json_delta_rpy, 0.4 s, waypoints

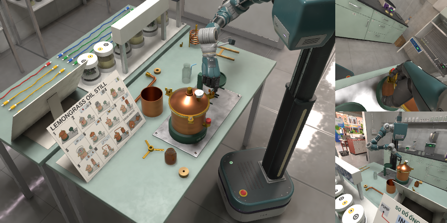R 335 -39 224, -1 -1 -100, 8 100 -1, 38, tips 15 8 125, 17 79 125, 6 43 74, -10 40 66, -21 39 60. Base. Camera 744 1029 1250, -13 -68 -73, -98 20 -1

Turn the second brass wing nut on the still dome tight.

{"arm": {"position": {"x": 22.8, "y": 0.5, "z": 0.1}, "grip": 0.45, "thumb": {"thumb_x": 0.0, "thumb_y": -0.1, "thumb_z": 0.0}, "index": {"index_x": -0.9, "index_y": 10.7, "index_z": 0.2}, "middle": {"middle_x": 0.5, "middle_y": 0.0, "middle_z": -0.5}, "ring": {"ring_x": -0.1, "ring_y": 0.2, "ring_z": -0.5}, "little": {"little_x": 0.3, "little_y": -0.1, "little_z": 0.1}}, "base": {"forward": -0.2, "left": 0.1, "turn_left": 0.0}}
